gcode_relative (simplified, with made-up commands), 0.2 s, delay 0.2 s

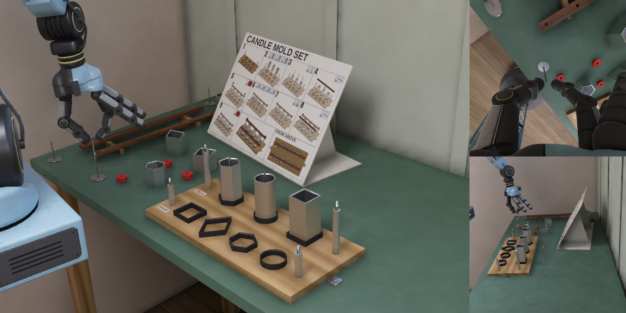R 403 399 122, 10 -4 -99, 90 -43 10, 12, tips 0 -19 176, 30 125 157, 0 17 178, -30 123 158. Base. Camera -111 -983 719, 50 75 -43, 82 -57 -5

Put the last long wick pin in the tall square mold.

G91 G1 X0.2 Y-0.4 Z-0.7 A0.0 B0.0 C0.0 S12.7
